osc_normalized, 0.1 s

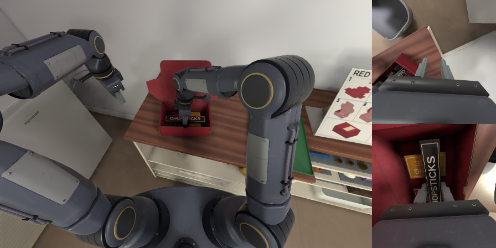R 466 5 850, 0 0 -100, -100 2 0, 35. L 468 269 983, 9 0 -100, 71 70 6, 33. Base. Head 0 55. Camera 45 1 1408, 57 0 -82, 0 -100 0

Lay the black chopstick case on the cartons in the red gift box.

[-0.001, -0.002, -0.024, -0.001, -0.005, 0.000, 0.14, 0.000, 0.000, 0.000, 0.000, 0.000, 0.000, 0.40, 0.000, 0.000, 0.000, 0.000, 0.000]
